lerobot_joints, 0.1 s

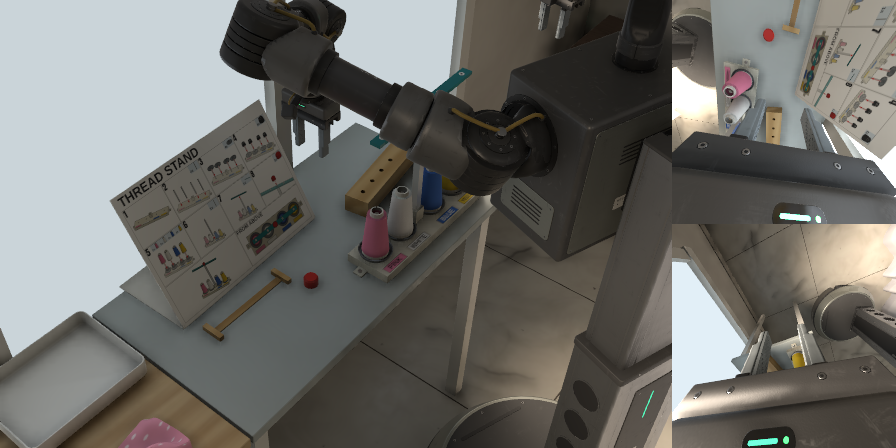R joints 120 37 -127 96 -70 21 -135, 550 -340 327, 0 0 -100, -99 -17 0, 38. L joints 116 40 -125 109 -67 13 86, 505 315 283, 0 0 -100, 94 34 0, 50. Torso joints 804. Camera -676 965 1309, 63 -38 -68, -51 -86 0
{"right_j1.pos": 119.8, "right_j2.pos": 37.4, "right_j3.pos": -126.7, "right_j4.pos": 96.2, "right_j5.pos": -70.0, "right_j6.pos": 21.2, "right_j7.pos": -134.8, "right_grip.pos": 35, "left_j1.pos": 115.9, "left_j2.pos": 39.8, "left_j3.pos": -124.7, "left_j4.pos": 109.0, "left_j5.pos": -67.1, "left_j6.pos": 12.9, "left_j7.pos": 85.7, "left_grip.pos": 46, "t1.pos": 803.7}

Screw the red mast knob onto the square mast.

{"right_j1.pos": 119.8, "right_j2.pos": 37.3, "right_j3.pos": -126.7, "right_j4.pos": 96.1, "right_j5.pos": -70.0, "right_j6.pos": 21.2, "right_j7.pos": -134.9, "right_grip.pos": 35, "left_j1.pos": 111.3, "left_j2.pos": 44.5, "left_j3.pos": -126.5, "left_j4.pos": 111.3, "left_j5.pos": -64.8, "left_j6.pos": 6.5, "left_j7.pos": 83.4, "left_grip.pos": 46, "t1.pos": 803.4}
